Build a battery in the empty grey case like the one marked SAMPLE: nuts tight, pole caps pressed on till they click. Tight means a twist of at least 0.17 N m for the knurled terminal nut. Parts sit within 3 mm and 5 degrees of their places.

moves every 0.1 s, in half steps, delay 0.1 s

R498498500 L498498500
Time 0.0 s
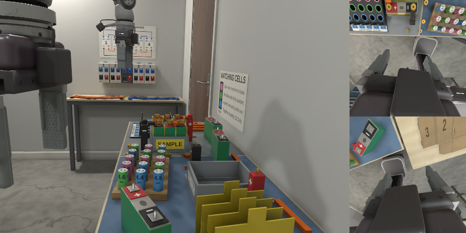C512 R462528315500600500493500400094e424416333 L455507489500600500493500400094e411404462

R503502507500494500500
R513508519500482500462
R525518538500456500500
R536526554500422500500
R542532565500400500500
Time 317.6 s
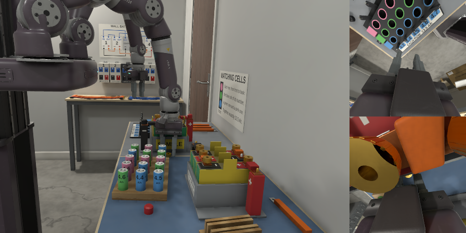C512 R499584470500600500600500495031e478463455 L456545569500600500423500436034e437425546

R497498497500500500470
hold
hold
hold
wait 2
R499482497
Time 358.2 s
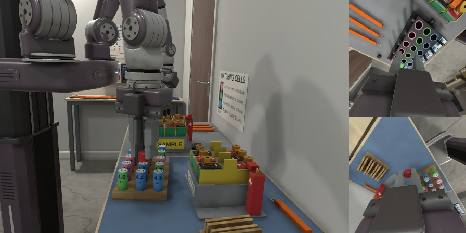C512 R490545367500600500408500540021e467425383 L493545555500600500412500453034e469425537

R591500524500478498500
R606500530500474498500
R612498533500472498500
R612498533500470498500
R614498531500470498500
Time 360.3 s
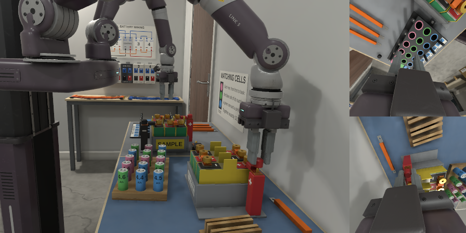C512 R551554382500600500400500490021e497456395 L493545555500600500412500453034e469425537

R498510500
hold
hold
hold
R498508500
R498516500
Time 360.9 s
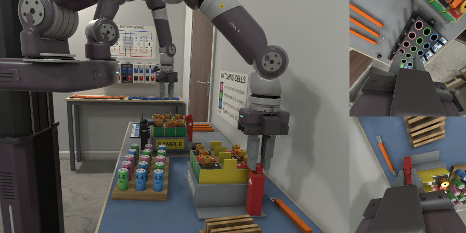C512 R551556382500600500400500490021e497457395 L493545555500600500412500453034e469425537

R496522499
R498528500
hold
hold
hold
R498520500
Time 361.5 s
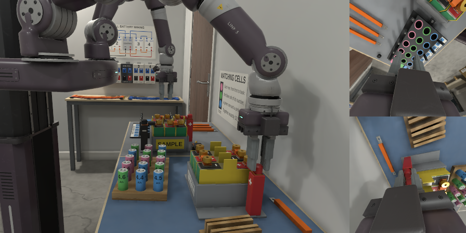C512 R551557382501600499400501491021e498458395 L492545555500600500412500453034e470425537

R498514500
R498510500
R498506500
R498502500
hold
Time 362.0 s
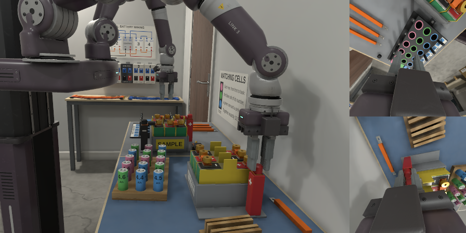C512 R551557382500600499400500491021e497457395 L493545555500600500412500453034e469425537

R498500500
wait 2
R498500500502500500509
hold
R498498500
hold
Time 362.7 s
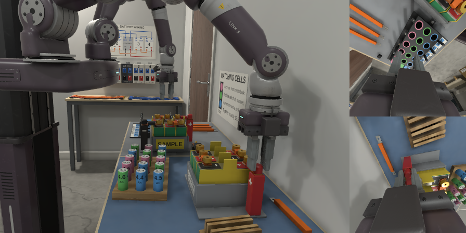C512 R551557382500600500400500491022e497457395 L493545555500600500412500453034e469425537

R498496500
R498494500
hold
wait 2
R498494500500500500510
hold
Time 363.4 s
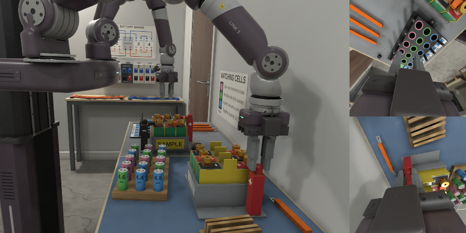C512 R551556382500600500400500491030e497457395 L493545555500600500412500453034e469425537

hold
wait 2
R498500500
hold
hold
R494480499500500500503 L503500517
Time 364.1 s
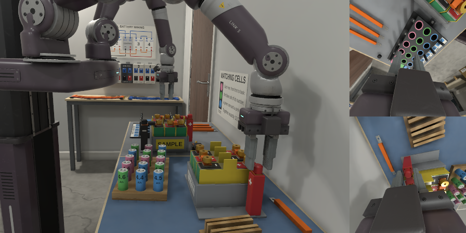C512 R551556382500600500400500491032e497457395 L493545555500600500412500453034e469425537

R486464497 L512502539500498500496
R459456492 L525502570500494500500
R429458488 L534504597500490500500
R402470482 L537506611500490500500
R382484478 L538508616502490498500
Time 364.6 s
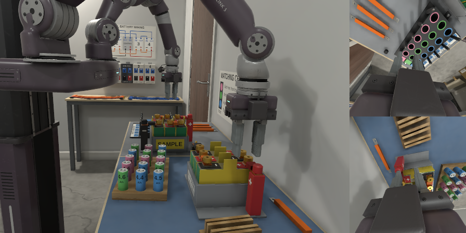C512 R537547380501600500400501490035e489441393 L500546575500600499415499448030e472432548

R373492474 L540522614502490498500
R373494474 L536542603502490498500
R373494474 L527572579502490498500
R376494475 L518594555502490498500
R388496477 L509598526
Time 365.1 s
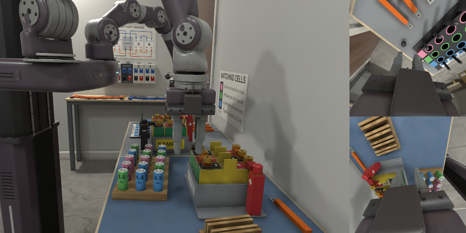C512 R504545373501600500400501491035e473427388 L509561600500600499420499440030e477456562

R404496481 L503588507
R430498484 L500564500
R457498489 L498538498
R479498494 L498518498
R493500496
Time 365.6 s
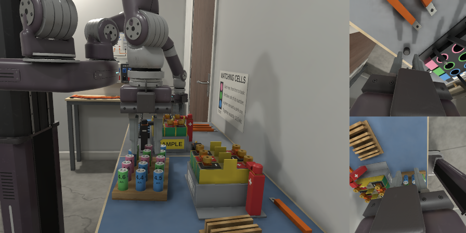C512 R488545370501600500400501490035e465424385 L509577601500600499420500440030e478470564

hold
hold
hold
hold
L500514498
L502528500
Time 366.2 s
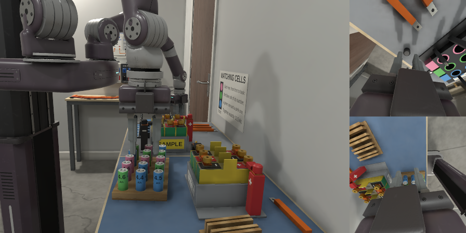C512 R488545370500600500400500491035e465424385 L510577601501600500420500440030e478471564

L502530500
L500526500
L498514498
hold
hold
